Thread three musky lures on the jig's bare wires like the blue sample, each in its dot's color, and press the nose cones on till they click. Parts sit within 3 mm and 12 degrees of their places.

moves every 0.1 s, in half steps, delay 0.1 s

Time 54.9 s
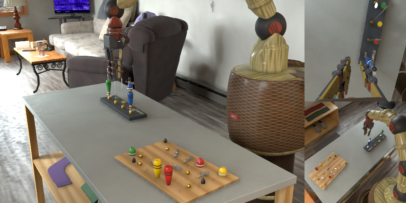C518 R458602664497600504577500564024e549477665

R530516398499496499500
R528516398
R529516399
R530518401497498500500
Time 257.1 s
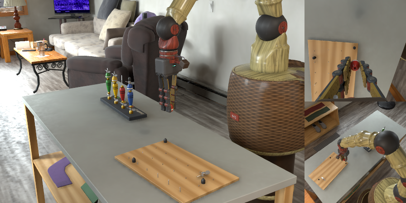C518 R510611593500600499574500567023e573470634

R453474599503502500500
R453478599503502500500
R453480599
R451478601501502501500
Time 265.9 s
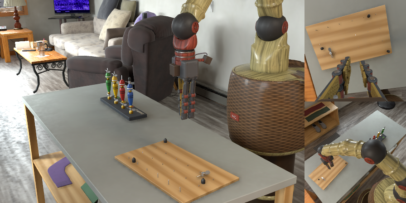C518 R524607552500600501458499591024e579474617

R538552416499472499500
R536560423499472499500
R531570435497474500500
R527574447497476500500
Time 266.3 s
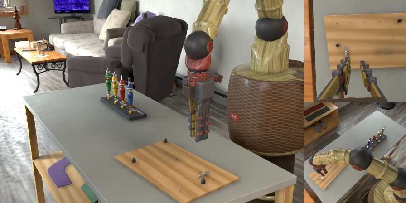C518 R532619534500600501440499580024e579484603

R517570466497478500500
R508560483497484500500
R504544496497490500500
R501528501
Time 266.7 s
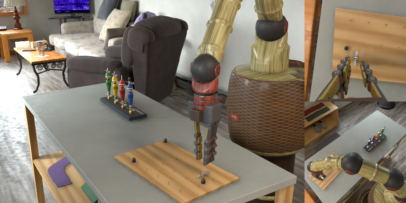C518 R535634527500600501429499570024e577495594

R500512503
hold
hold
hold
hold
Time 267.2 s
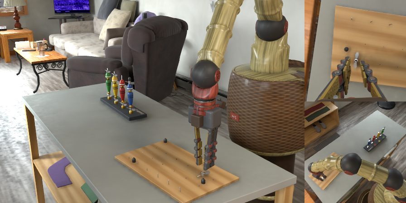C518 R535637527500600500428500570024e577497592

hold
R500496506
R499496507
hold
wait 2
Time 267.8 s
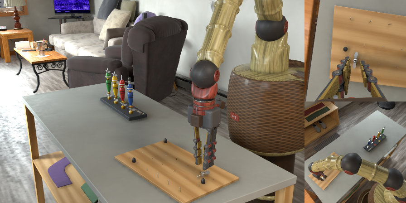C518 R535637527500600500428500570024e576497593

R501512501
R500530503
R501534504
R500524503
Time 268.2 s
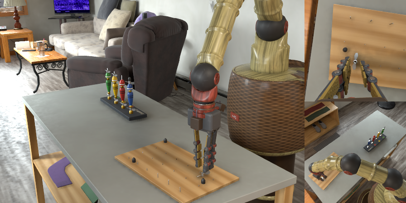C518 R535641527500600501428500570024e576499592

R501510504
hold
hold
R501496501500500500476
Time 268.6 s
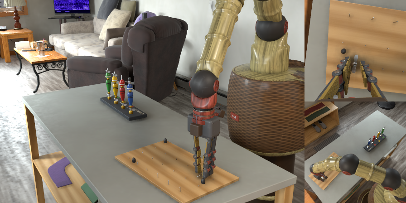C518 R535644527500600500428500570024e575501591

hold
hold
hold
R501496504
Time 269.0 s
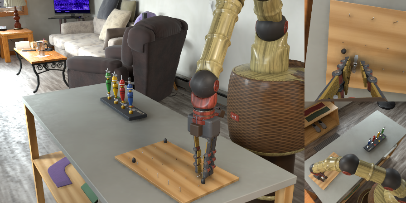C518 R535645527500600501428500570023e575502591

hold
hold
hold
hold
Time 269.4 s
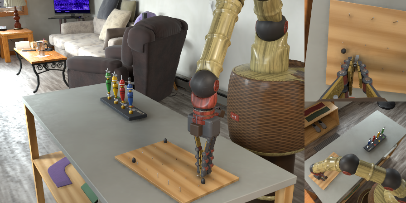C518 R535644527500600500428500570009e575502591

hold
R500474503499502501500
R499450507499506501500
R492428523500512500500
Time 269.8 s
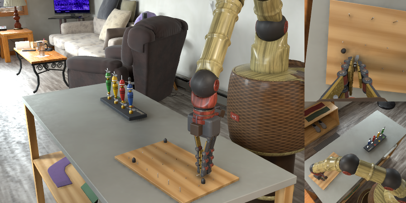C518 R535643527500600500429500570008e575500591

R483424545501520499500
R471426564499524499500
R465436578500524500500
R462448587501524499500
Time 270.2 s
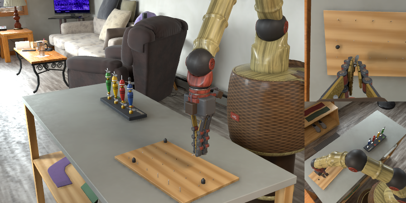C518 R531628536500600499439500579008e576489600

R462456589501526499500
R461460591503526500500
R461462594503524500500
R460466595503524500500
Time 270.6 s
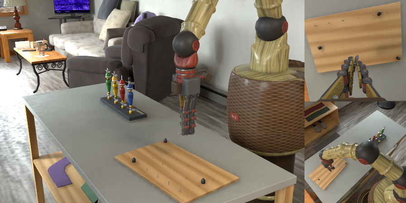C518 R522619554500600499455501589008e575479613

R457468595501526501500
R457470595501526501500
R460472595501526499500
R460474595501526499500
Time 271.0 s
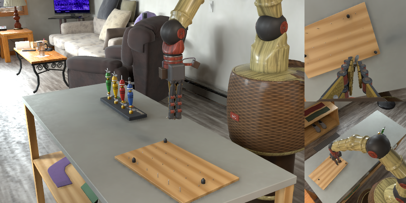C518 R513612575500600499472501596008e573473625

R458476596501524501500
R458476596501524501500
R458478596503524500500
R458478596503526500500
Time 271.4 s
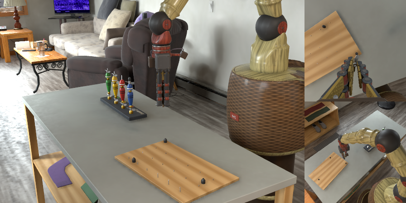C518 R504608595500600499491501600008e572469636

R457480598501526501500
R457480598501524501500
R458478596501524501500
R458480596501526501500
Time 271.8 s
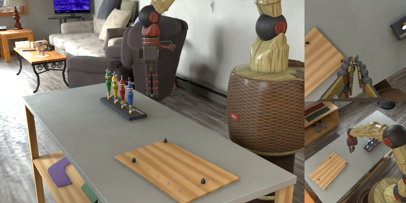C518 R495604616500600499510501600008e570467646

R457480598503526500500
R457482598503524500500
R457482595501524501500
R458484596501526501500
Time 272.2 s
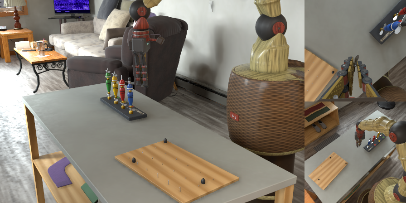C518 R486600636500600499528501596008e567467655

R458484596501526501500
R458486596503524500500
R460486595503524500500
R460488595500524500500
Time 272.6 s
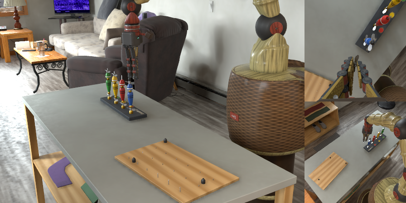C518 R476597657500600499546500589008e562469663

R460490595501524501500
R460494592501524501500
R464496585501524501500
R469500571501520501500
